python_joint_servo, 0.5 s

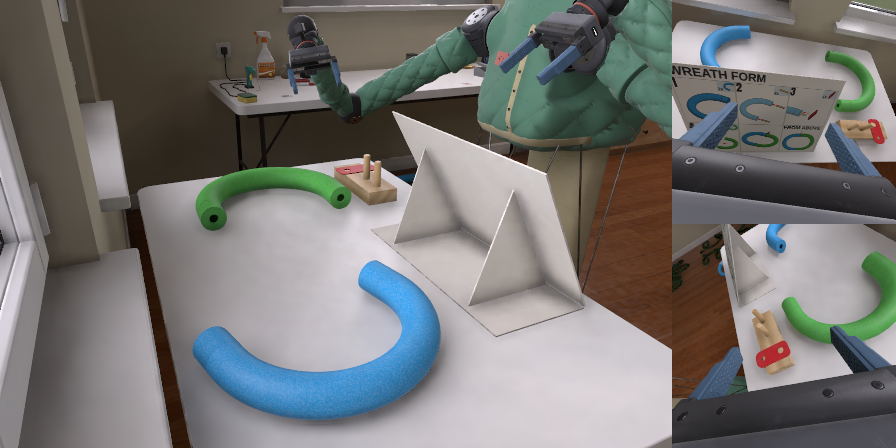R joints 48 33 -30 112 -89 83 -18, 732 -77 255, 6 79 -60, 98 -17 -13, 110. L joints -4 64 42 139 -106 89 26, 536 500 363, 76 -10 -64, -12 -99 1, 110. Torso joints 555. Base. Camera 1185 1246 497, -33 -84 -43, -93 36 0
right.servo_j([0.842, 0.585, -0.529, 1.958, -1.556, 1.447, -0.305])
right.gripper.move(0.110)
left.servo_j([-0.062, 1.121, 0.725, 2.431, -1.844, 1.554, 0.450])
left.gripper.move(0.110)
torso.move(0.555)
base.move(0.000, 0.000, 0.000)

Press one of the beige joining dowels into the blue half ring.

right.servo_j([0.842, 0.585, -0.528, 1.958, -1.556, 1.448, -0.305])
base.move(0.031, 0.091, -0.026)
